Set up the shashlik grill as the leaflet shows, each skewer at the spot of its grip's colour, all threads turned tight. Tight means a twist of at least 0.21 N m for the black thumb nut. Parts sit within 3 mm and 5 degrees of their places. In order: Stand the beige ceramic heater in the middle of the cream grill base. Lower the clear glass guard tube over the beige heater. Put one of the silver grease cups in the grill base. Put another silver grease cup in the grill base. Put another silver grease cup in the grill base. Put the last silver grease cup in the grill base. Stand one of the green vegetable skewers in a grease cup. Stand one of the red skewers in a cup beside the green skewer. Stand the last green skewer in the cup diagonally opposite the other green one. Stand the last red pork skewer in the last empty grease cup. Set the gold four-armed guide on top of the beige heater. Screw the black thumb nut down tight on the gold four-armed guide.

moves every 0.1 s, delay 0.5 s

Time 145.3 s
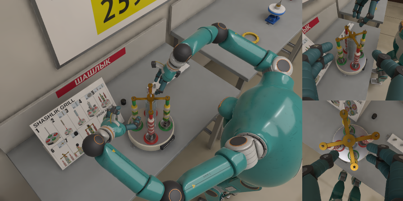C553 R509734448458591505509499600050t500466645i512533646m488534647e576703502 L475721395537546580591500458073t500545646i512456647m488456647e514727321

R539478521499493513500
R538478520499494512500
R535480518499494510500
R526484513499495508500
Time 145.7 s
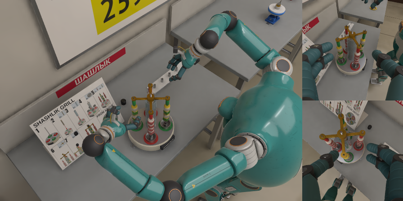C553 R527720457439579500498499600050t500466645i512533646m488534647e590700519 L475721395537546580591500458073t500545646i512456647m488456647e514727321

R516489509499497505500
R507494504
R502498501
R500500500500500500500
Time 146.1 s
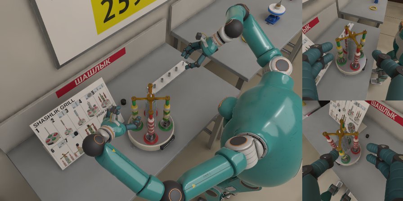C553 R541712464427568493490500599050t500466645i512533646m488534647e608702532 L475721395537546580591500458073t500545646i512456647m488456647e514727321

hold
hold
B502503500
B506508500
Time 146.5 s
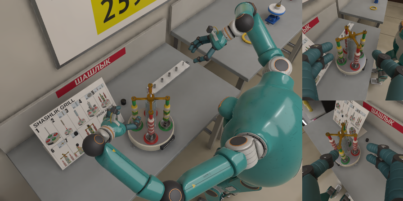C553 R545709467424564490487500599050t500466645i512533646m488534647e614703535 L475721395537547580591500458073t500545646i512456647m488456647e514727321

B510515500
B515521500
B518525500
B521529500
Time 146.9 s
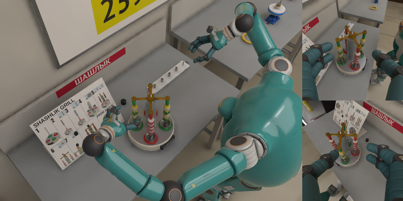C553 R545709467424564490487500599050t500466645i512533646m488534647e614703535 L475721395537547580591500458073t500545646i512456647m488456647e514727321

B523532500
B525535500
B525536500
B525536500
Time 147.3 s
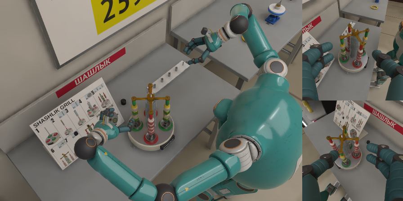C553 R536709462424564490487500599050t500466645i512533646m488534647e604703531 L465721391537547580591500458073t500545646i512456647m488456647e505727317

B525534500
B524532500
B521530500
B518526500
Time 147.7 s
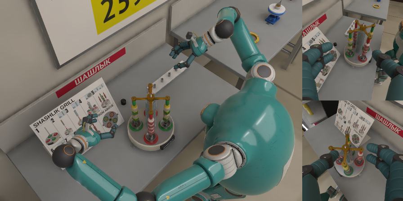C553 R519709455424564490487500599050t500466645i512533646m488534647e588703524 L449721384537547580591500458073t500545646i512456647m488456647e488727309

B515521500
B512516500
B508511500
hold
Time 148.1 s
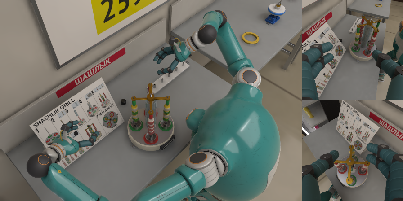C553 R503709448424564490487500599050t500466645i512533646m488534647e572703517 L433721377537547580591500458073t500545646i512456647m488456647e472727302

hold
hold
hold
hold
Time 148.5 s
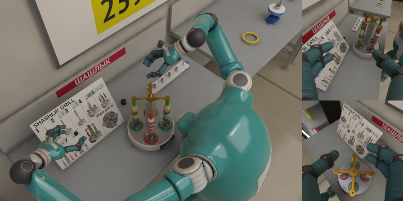C553 R495709444424564490487500599050t500466645i512533646m488534647e563703513 L424721373537546580591500458073t500545646i512456647m488456647e464727299

hold
hold
hold
R498510505500501496500t500498500i500502500m500501500
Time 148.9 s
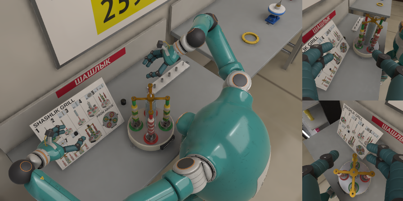C553 R495709445424564490487500599050t500466645i512533646m488534647e564703513 L425721373537547580591500458073t500545646i512456647m488456647e464727299

R493522510501502492500
R489533516501504488500
R487539520502504486500m500501500
R486543522501505484500
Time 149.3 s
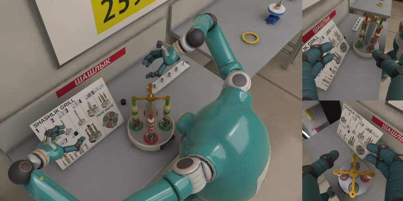C553 R495709444424564490487500599050t500466645i512533646m488534647e563703513 L424721373537547580591500458073t500545646i512456647m488456647e464727299

R485545522501505484500
R484544522501505485500
R482544523501505485500
R482544523500505486500
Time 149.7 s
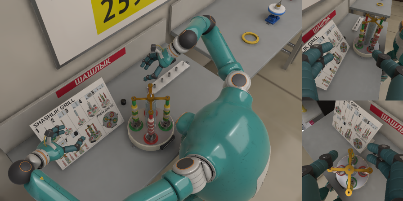C553 R491722451435576495492500600053t500464645i512535646m488534647e561707514 L424721373537547580591500458073t500545646i512456647m488456647e464727298

R482544523500505487500
R481543523500505488500
R481542523500505489500
R481543522500504489500
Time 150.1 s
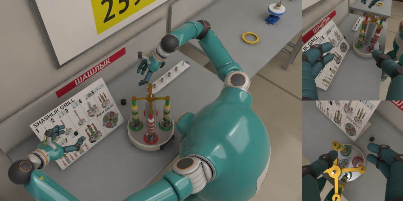C553 R485741461454589500499500600054t500464645i512535646m488535647e557715514 L424721373537547580591500458073t500545646i512456647m488456647e464727298

R480543522499504490500
R480543522499505492500
R481543522499505493500
R481545521499505493500
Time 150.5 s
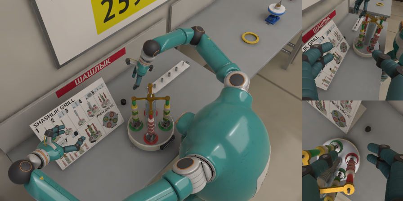C553 R477760471472596502507500600054t500464645i512535646m488535647e551724513 L424721373537547580591500458073t500545646i512456647m488456647e464727298

R481544520499505494500
R481545519500505494500
R481545518500504495500
R482545515499504496500
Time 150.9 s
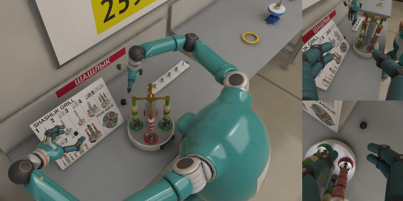C553 R469779480485599501513500599054t500464645i512535646m488535647e545732509 L424721373537547580591500458073t500545646i512456647m488456647e464727298

R484542513499504496500
R488533509500504497500
R492522505
R496512503500501500500
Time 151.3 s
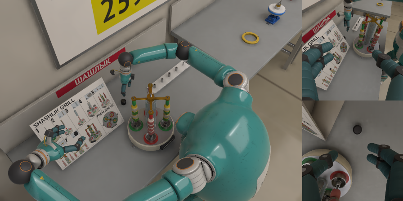C553 R461799489495600501520500598054t500464645i512535646m488535647e537740502 L424721373537547580591500458073t500545646i512456647m488456647e464727298

R499504501
hold
hold
R501509500t500504500i500496500m500496500
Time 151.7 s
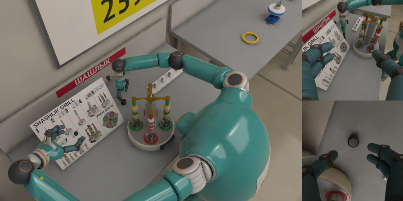C553 R456813493500600500525500597054t500464645i512535646m488535647e530747494 L424721373537547580591500458073t500545646i512456647m488456647e464727298

R501519500t500505500i500495500m500495500
R501525500t500501500i500499500m500499500
R500524500501500500500t500505499i500496499m500496499
R501522500t500502500i500498500m500499500
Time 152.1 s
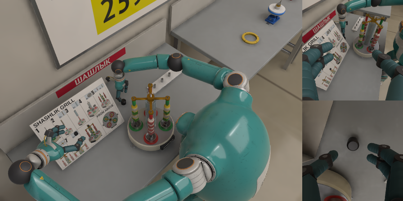C553 R456814493500600500525500597054t500464645i512535646m488535647e530747493 L424721373537547580591500458073t500545646i512456647m488456647e464727298

R500517500t500505499i500496499m500496499
R500509500t500499500i500501500m500500501
R500503500i500500501
Rt500498501i500501501m500501500
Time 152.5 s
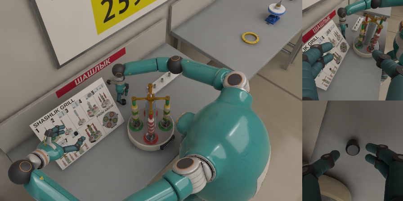C553 R456824493500600500525500597047t500467645i512532646m488531647e529752491 L424721373537547580591500458073t500545646i512456647m488456647e464727299

hold
Rt500503501i500496500m500495500
Rt500505500i500495500m500495500
Rt500505500i500495500m500495500
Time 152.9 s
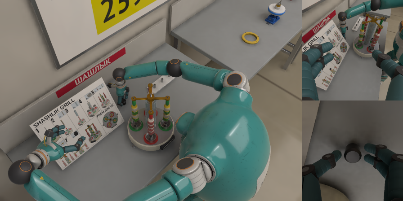C553 R456828493500600501525499597044t500469645i512530646m488530647e529754490 L424721373537547580591500458073t500545646i512456647m488456647e464727298

Rt500505500i500495500m500495500
Rt500505500i500495500m500495500
Rt500505500i500495500m500495500
Rt500505500i500495500m500495500
Rt500505500i500495500m500495500
Rt500500499i500495500m500499500
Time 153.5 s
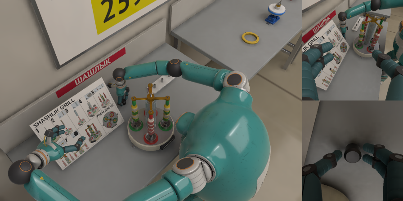C553 R456828493500600501525499597035t500473646i512525647m488525647e529754490 L424721373537547580591500458073t500545646i512456647m488456647e464727298

Rt500499500i500495500
Rt500506498i500497499m500495498
Rt500514496i500494498m500491497
Rt500516495i500493497m500490497
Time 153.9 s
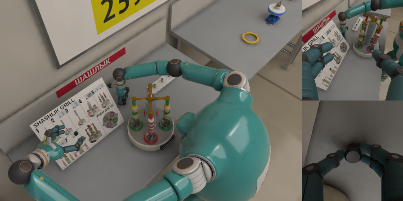C553 R456828493500600501525499597025t500478646i512520647m488521647e529754490 L424721373537547580591500458073t500545646i512456647m488456647e464727298

Ri500492497m500489497
hold
Ri500491496m500488496
hold
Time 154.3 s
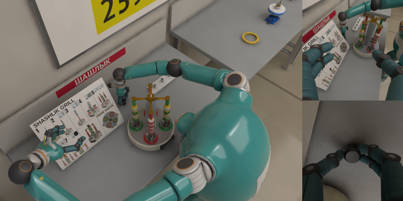C553 R456828493500600501525499597023t500478646i512517647m488520647e529754490 L424721373537547580591500458073t500545646i512456647m488456647e464727298

R500498500
R500491500500498500500
R501483501500495500500
R503478502500489500500
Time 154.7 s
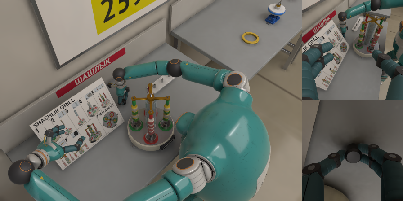C553 R456828493500600501525499597021t500480645i512517647m488520647e529754490 L424721373537547580591500458073t500545646i512456647m488456647e464727298

R505476503500484500500
R507475505500482500500
R508476505500481499500
R509476505499481499500
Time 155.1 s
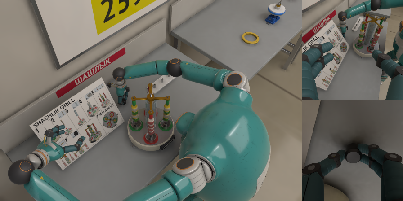C553 R456826493500600501523499597021t500480645i512517646m488520647e530752491 L424721373537547580591500458073t500545646i512456647m488456647e464727298

R509475505499481500500
R509475505500482500500
R510475504500482500500
R511474503500481500500
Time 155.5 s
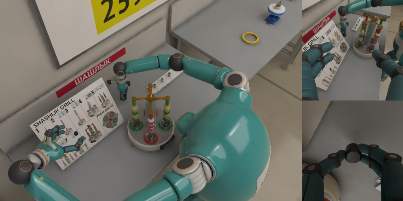C553 R459816495500600501500499600021t500480645i512517646m488520647e533747497 L424721373537547580591500458073t500545646i512456647m488456647e464727298

R511473503500481500500
R511472503500481499500
R512471502500482499500
R512469500500481500500
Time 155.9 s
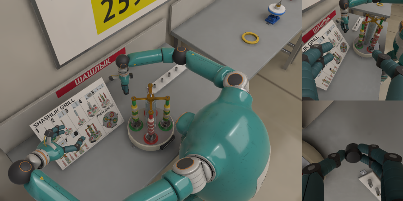C553 R463805497500600500472500596021t500480645i512517646m488520647e538741503 L424721373537546580591500458073t500545646i512456647m488456647e464727298

R513469499500481500500
R514467497500482499500
R514464495500482499500
R515462492500481499500
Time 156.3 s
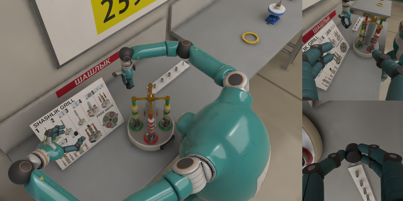C553 R468793498500600500446499584021t500480645i512517646m488520647e542735507 L424721373537546580591500458073t500545646i512456647m488456647e464727298

R516460488499481499500
R516457481499482500500e507476501
R516456475500483500500e507468498
R515459468500486499500e504464494
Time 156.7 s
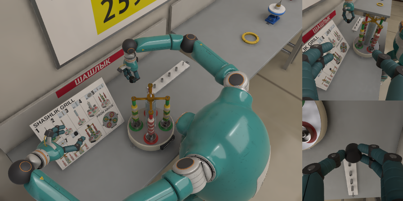C553 R473779497500600501425499566021t500480645i512517646m488520647e547728510 L424721373537546580591500458073t500545646i512456647m488456647e464727298

R514463462500489499500e500468491
R512469457500491499500t500515494i500491497m500487495e498470489
R511473453500493500500e494473486
R511480451500496500500m500486495e490481485
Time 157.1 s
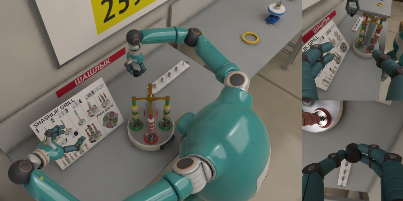C553 R480761490499600500410499543021t500480645i512517646m488520647e550717511 L424721373537546580591500458073t500545646i512456647m488456647e464727298

R512483449500498500500i500490497
R514491450t500516494
R517496453
R518500466i500489496m500485495
